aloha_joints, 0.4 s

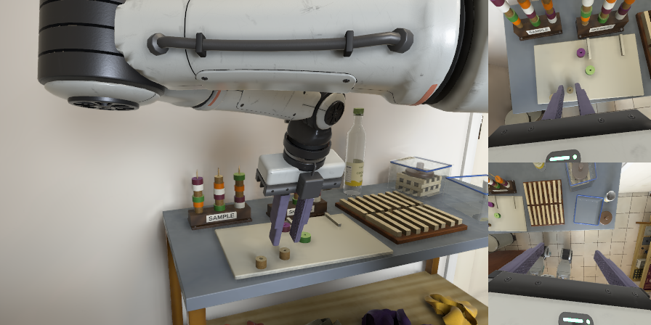R joints 126 31 -99 96 -59 96 -116, 422 -127 299, 0 0 -100, 0 -100 0, 128. L joints 97 78 -112 132 62 -71 70, 404 328 52, 34 6 -94, 18 -98 0, 29. Torso joints 288. Base. Camera -153 477 343, 96 -13 -26, -14 -99 -1
[1.699, 1.365, -1.951, 2.312, 1.079, -1.232, 1.226, 0.22, 2.192, 0.548, -1.736, 1.675, -1.031, 1.684, -2.028, 1.00, 0.288, 0.000, 0.000, 0.000]

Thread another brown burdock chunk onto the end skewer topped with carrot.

[1.641, 1.349, -1.973, 2.277, 1.030, -1.177, 1.247, 0.22, 2.192, 0.548, -1.736, 1.675, -1.031, 1.683, -2.028, 1.00, 0.288, 0.000, 0.000, 0.000]
